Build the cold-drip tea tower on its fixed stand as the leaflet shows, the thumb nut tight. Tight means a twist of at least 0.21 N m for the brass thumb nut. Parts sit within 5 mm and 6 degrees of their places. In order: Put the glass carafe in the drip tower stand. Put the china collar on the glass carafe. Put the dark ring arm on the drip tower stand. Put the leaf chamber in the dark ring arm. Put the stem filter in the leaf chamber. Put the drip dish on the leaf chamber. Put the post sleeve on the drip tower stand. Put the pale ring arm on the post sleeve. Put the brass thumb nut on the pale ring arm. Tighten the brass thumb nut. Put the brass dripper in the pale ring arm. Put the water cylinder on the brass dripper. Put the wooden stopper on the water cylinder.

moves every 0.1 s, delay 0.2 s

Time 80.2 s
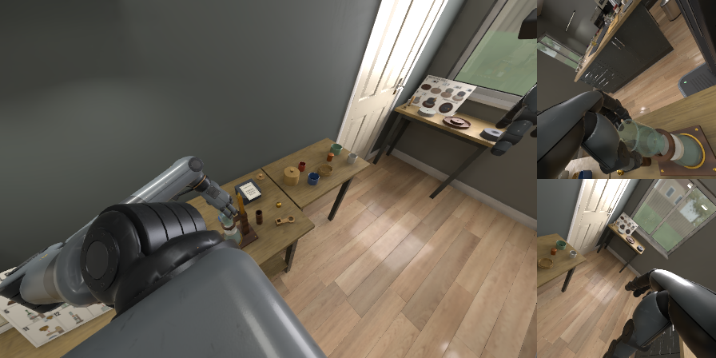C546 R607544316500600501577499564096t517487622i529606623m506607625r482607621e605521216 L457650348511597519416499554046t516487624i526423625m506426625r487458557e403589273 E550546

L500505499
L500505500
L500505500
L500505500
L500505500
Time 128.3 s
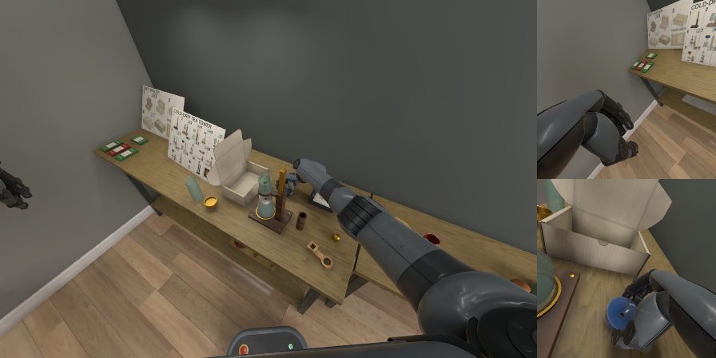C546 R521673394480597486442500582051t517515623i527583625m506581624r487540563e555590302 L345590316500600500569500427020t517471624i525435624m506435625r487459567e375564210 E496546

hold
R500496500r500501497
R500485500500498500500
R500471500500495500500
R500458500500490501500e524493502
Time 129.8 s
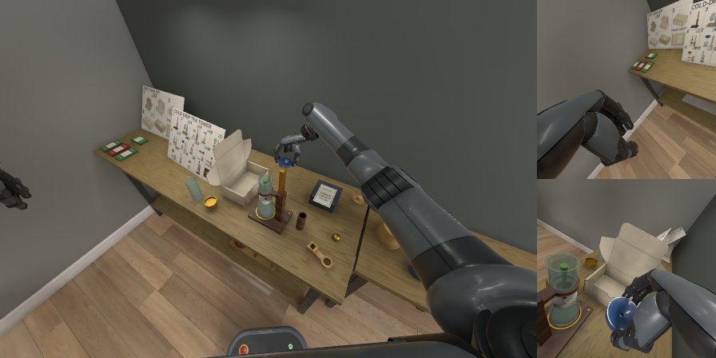C546 R520620392490597478409500542050t517514623i527582625m506580624r487542556e565573309 L345590316500600500569500427020t517471624i525435624m506435625r487459567e375564210 E496546

R469479464499483500500
R467489463499485500500
R469499466499486501500
R476509473499488501500
R484515482499491501500
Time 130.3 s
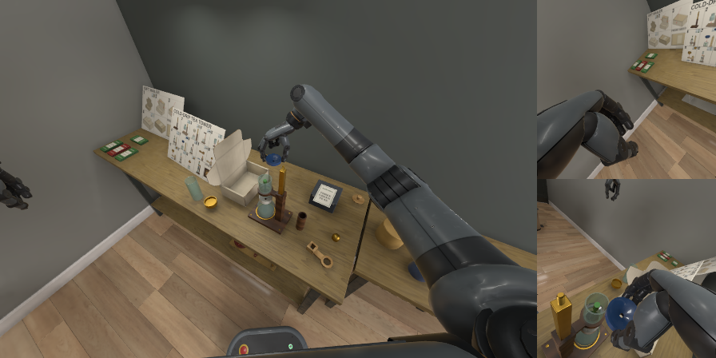C546 R505605375497597477401500513050t517514623i527582625m506580624r487542556e568573308 L345590316500600500569500427020t517471624i525435624m506435625r487459567e374564210 E496546

R491517490500494501500
R497515496
R500507499 L500500500
R500501500499500500500
hold
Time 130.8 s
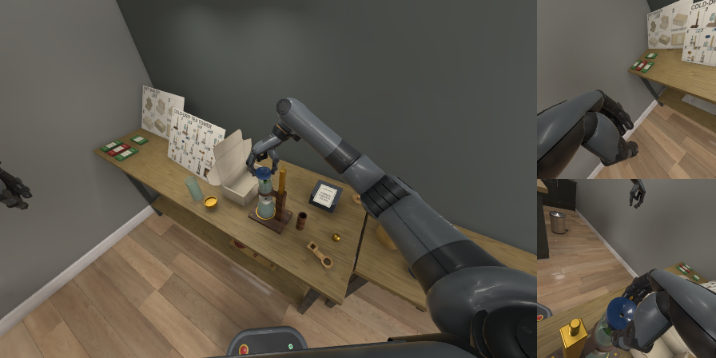C546 R497612366500597476400499498050t517514623i527582625m506580624r487542556e566579306 L345590316500600500569500427020t517471624i525435624m506435625r487459567e375564210 E496546

hold
hold
Rt503518497r500501500
R500501499501500500500
R502503497
R503504497501500500500
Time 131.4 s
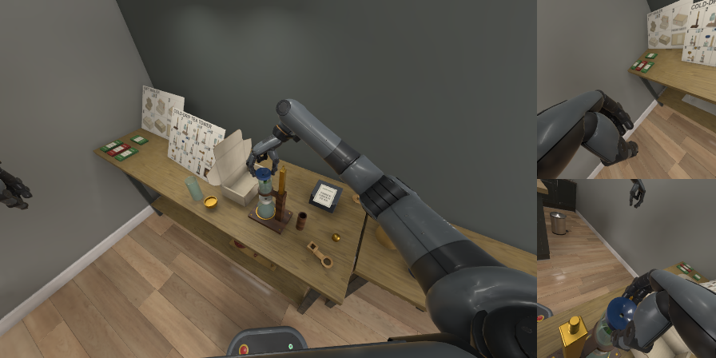C546 R497613366500597475400499498050t517514623i527582625m506580624r486542556e566579307 L345590316500600500569500427020t517471624i525435624m506435625r487459567e375564210 E496546

R504504498501500500500
R503504498501500500500
R502504498
R501504499
R500504500
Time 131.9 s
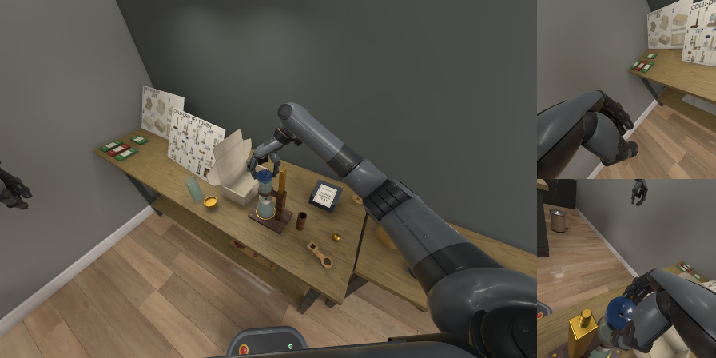C546 R499615365500597477400500498050t518514623i527582625m506580624r486543556e568581305 L345590316500600500569500427020t517471624i525435624m506435625r487459567e375564210 E496546

R500503500
R500502500
R500502500
hold
hold
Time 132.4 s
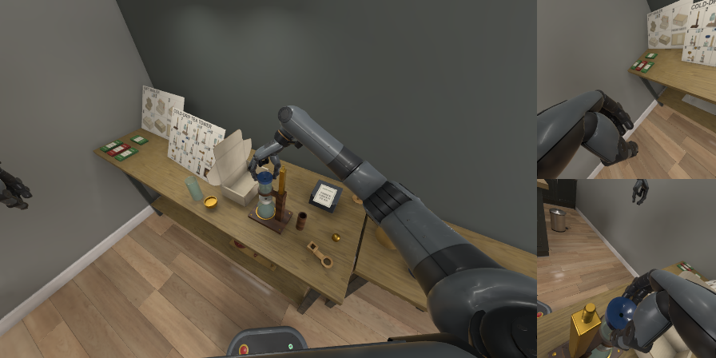C546 R499617365500597477400500498050t518514623i527582625m506580624r486543556e568581305 L345590316500600500569500427020t517471624i525435624m506435625r487459567e375564210 E496546

R500500500t500518497
hold
hold
hold
hold
hold
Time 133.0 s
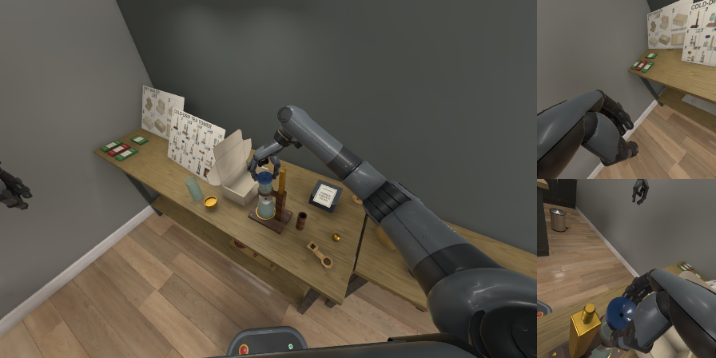C546 R499617365500597477400500498051t517514623i527582625m506580624r486543556e568581305 L345590316500600500569500427020t517471624i525435624m506435625r487459567e375564210 E496546

Rt501510499i500494500m500495499
Rt500501500i500499500m500499500
Rt500499500i500501500m500501500
Rt500499500i500502500m500502500
Rt500498500i500502500m500502500
Rt500498500i500503500m500503500
Rt500491500i501507500m500508500r500499503
Rt500490500i501508500m500509500r500499505
Rt500492500i500505500r500499505
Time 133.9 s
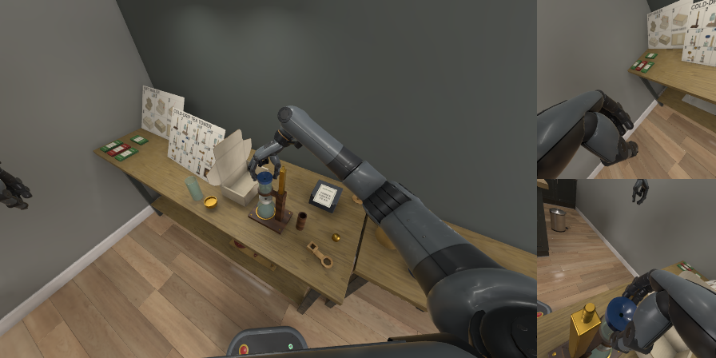C546 R499617365500597477400500498057t517511623i527586625m506583624r486543556e568581305 L345590316500600500569500427020t517471624i525435624m506435625r487459567e375564210 E496546

Rr500499505
Rr500499505
Rr500499504
Rr500499503
hold
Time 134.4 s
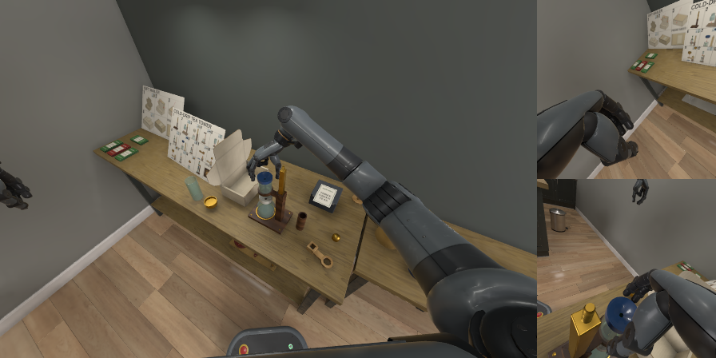C546 R499617365500597477400500498074t517502623i528592625m506591624r487541564e568581305 L345590316500600500569500427020t517471624i525435624m506435625r487459567e375564210 E496546

hold
R500489500m500501500
R501476501501501500500
R504466506502504500500
R510464512502506500500
R523475519503507500500
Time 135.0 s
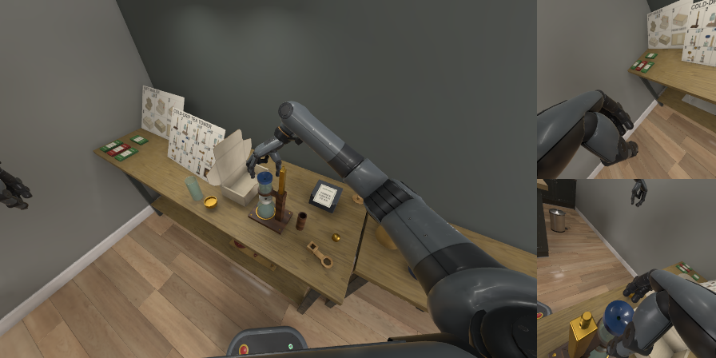C546 R499612365500598478400500499074t517502623i528592625m506592624r487540566e569580305 L345590316500600500569500427020t517471624i525435624m506435625r487459567e375564210 E496546

R535490523503508500500
R541506524503509499500
R543516522504509499500
R542522516504509500500
R541525509504508499500
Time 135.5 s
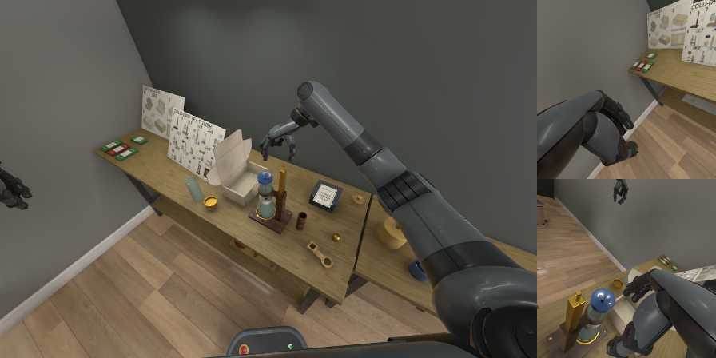C546 R513602376498599483401500513074t517502623i528592625m506592624r487540566e575575306 L345590316500600500569500427020t517471624i525435624m506435625r487459567e375564210 E496546

R537527494504508499500
R530528478503509499500
R522526465503509499500e541523460
R513522457503508499500
R507522453503508499500
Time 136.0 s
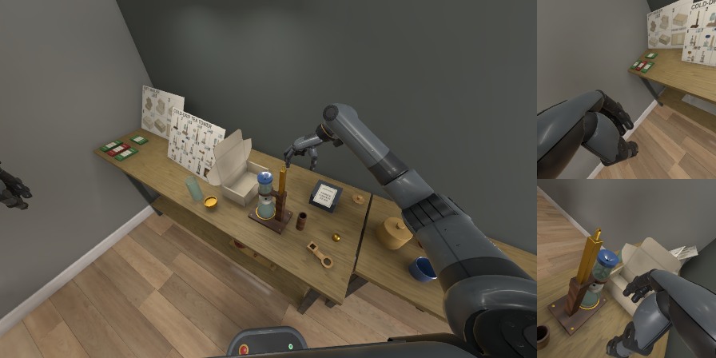C546 R534616376497600491404500529074t517502623i528592625m506592624r487540566e590584295 L345590316500600500569500427020t517471624i525435624m506435625r487459567e375564210 E496546

R504522455503508499500
R501524461502507499500
R498527468502507499500
R496527478502506499500
R495525487501504499500
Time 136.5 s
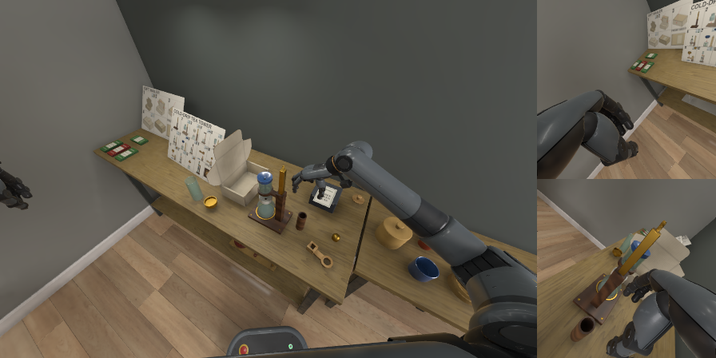C546 R538629353499600498410500544074t517502623i528592625m506592624r487540566e607593271 L345590316500600500569500427020t517471624i525435624m506435625r487459567e375564210 E496546

R494522495500503499500
R494517499
R496509501
hold
hold
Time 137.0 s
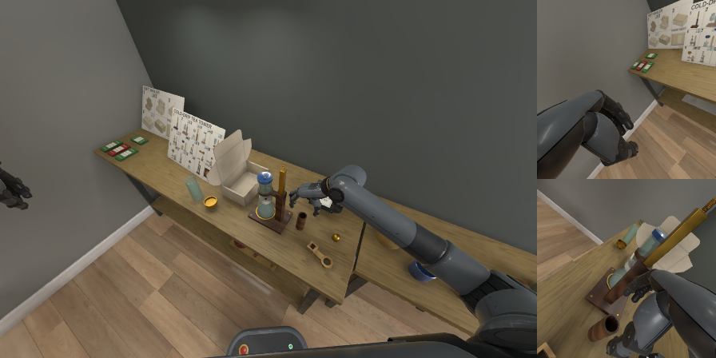C546 R535642346500600500414500551074t517502623i528592625m506592624r487540566e607598263 L345590316500600500569500427020t517471624i525435624m506435625r487459567e375564210 E496546

hold
hold
R503510500501500500500t500504500i500498500m500497500
R506520500t500506500i499493500m500491500
R505522499t500506500i499489500m500489500
R502520500t500506500i500496500m500495500
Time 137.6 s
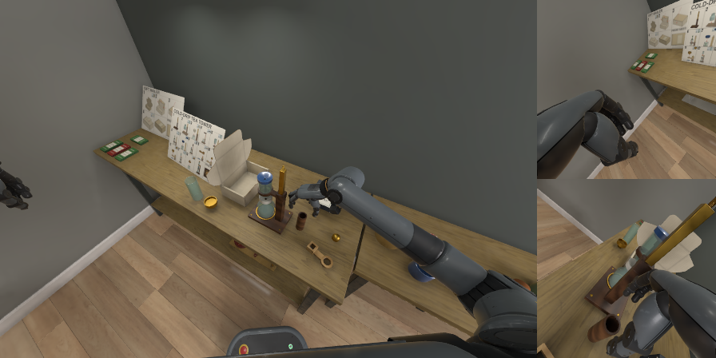C546 R535644347500600500414500551073t517502623i528592625m506592624r487540566e606599262 L345590316500600500569500427020t517471624i525435624m506435625r487459567e375564210 E496546

R500517500t500505500i500496500m500496500
R500512500t500501500i500500499m500499500
R500506500t500504500i500497500m500497500
Rt500502500m500499500
Rt500506500i500497500m500498500
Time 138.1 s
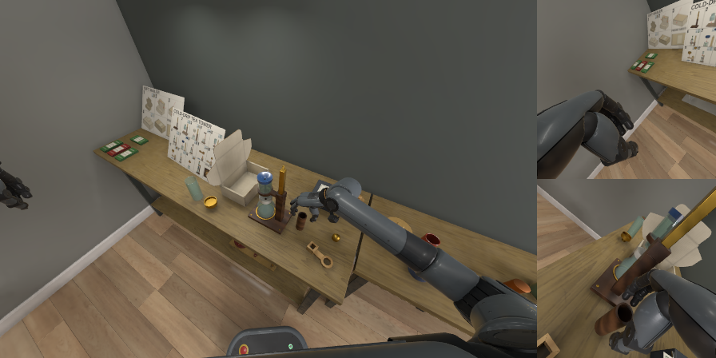C546 R537654347500600500414500551056t517510623i527583625m506582624r487540566e605601261 L345590316500600500569500427020t517471624i525435624m506435625r487459567e375564210 E496546

Rt500512499i500494499m500495499r500500497
Rt500502500i500498500m500497500r500500501
Rt500504500i500495500m500495500r500500501
Rt500502501i500496501m500496501
Rm500495500
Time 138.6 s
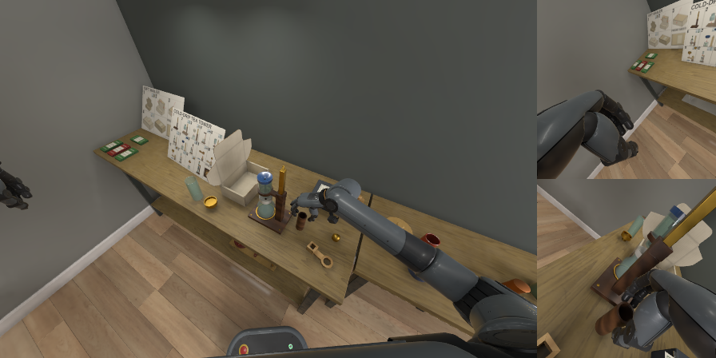C546 R536655347500600500414500551042t517519623i526578624m506577624r487540565e605602261 L345590316500600500569500427020t517471624i525435624m506435625r487459567e375564210 E496546

Rt500503500i500495500m500495500
Rt499504500i499494500m500495500
Rt499504500i499494500m500495500
Rt500504500i499494500m500495500
Rt500499500i500500499m500495500
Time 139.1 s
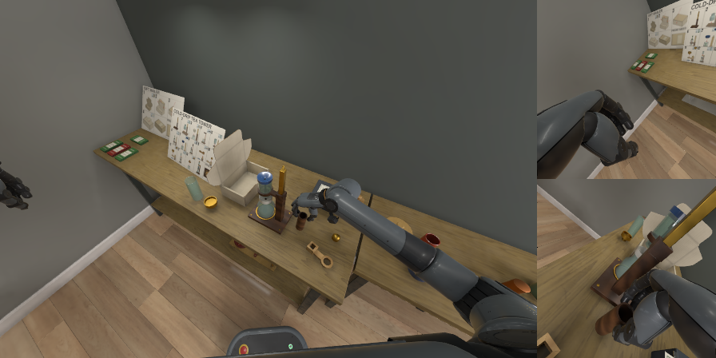C546 R536655347500600500414500551033t517521624i526571625m506571625r487540567e605602261 L345590316500600500569500427020t517471624i525435624m506435625r487459567e375564210 E496546

Rt501505499i500496499m500499499
Rt501513497i499493498m500497498r500500498
Rt502520495i499490498m500495497r500500497
Rt501515497i499492499m500495499
Ri499491498r500500497
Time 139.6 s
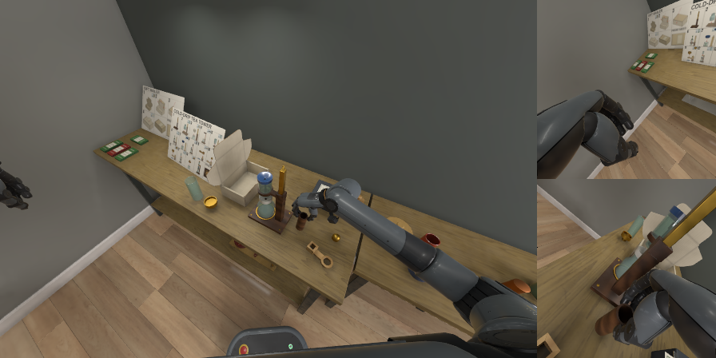C546 R536655347500600500414500551030t517522624i526569625m506568624r487540567e605602261 L345590316500600500569500427020t517471624i525435624m506435625r487459567e375564210 E496546

Rm500495498r500500497
Rm500494498
Rt502515497r500500497
R500498500r500500497
R501488500t502516496
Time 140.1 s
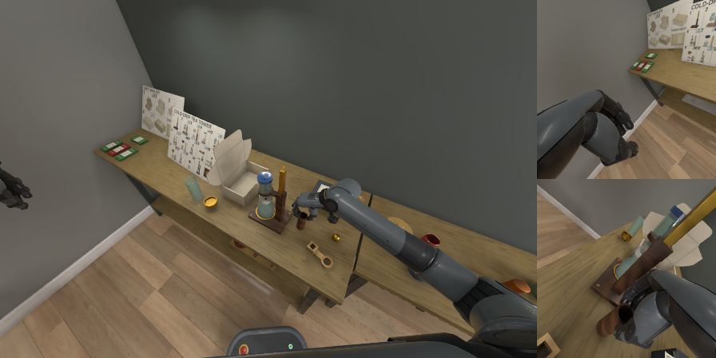C546 R536655347500600500414500551028t516523624i526569625m506567624r487540562e605602261 L345590316500600500569500427020t517471624i525435624m506435625r487459567e375564210 E496546

R501477500i499490498m500494498r500501497
R502465499
R504456498t502517496
R504451498499501500500i499489497m500493498r500501499
R504450498t502518495m500492497r500502499
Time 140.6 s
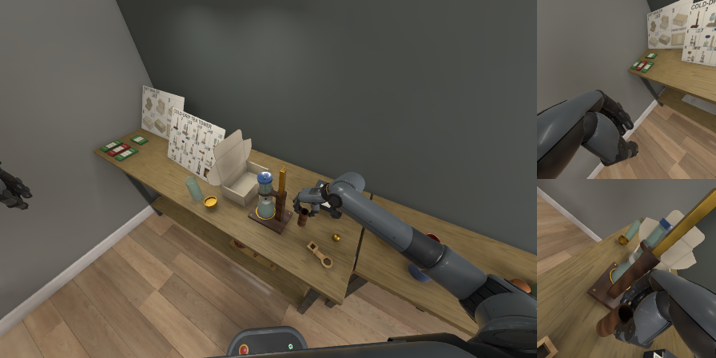C546 R537645346500600501414500551028t516524623i526569625m506567624r487541558e607599261 L345590316500600500569500427020t517471624i525435624m506435625r487459567e375564210 E496546

R504449498499500501500
R504448498i499489497
R503448499
R501448500499500500500
R497449502
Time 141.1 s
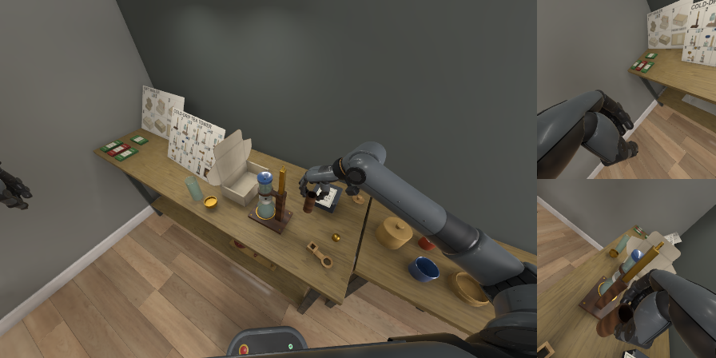C546 R539617345499600500414499551028t516524623i526569625m506567624r486543556e612589265 L345590316500600500569500427020t517471624i525435624m506435625r487459567e375564210 E496546

R493450505
R487452509499500501500
R482453512
R477456515499500500500
R474460517
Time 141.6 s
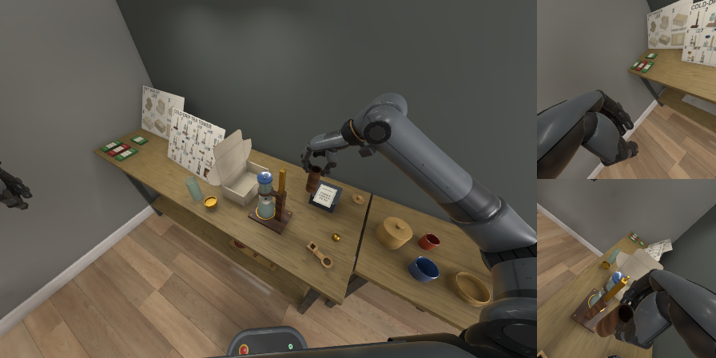C546 R536589347499600499414499552028t516524623i526569625m506567624r486543556e611580276 L345590316500600500569500427020t517471624i525435624m506435625r487459567e374564210 E496546

R473464517
R474470516
R476482514500500501500
R480494512
R488505508
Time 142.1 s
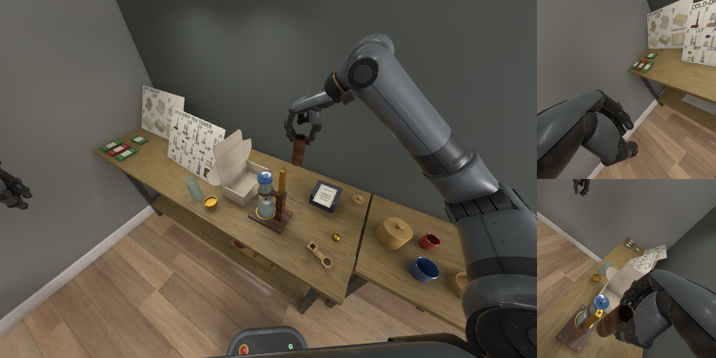C546 R523568356499600498414500552028t516524623i526569625m506567624r486543556e599569295 L345590316500600500569500428020t517471624i525435624m506435625r487459567e375564210 E496546

R495511504
R499509501500500500500
hold
hold
hold
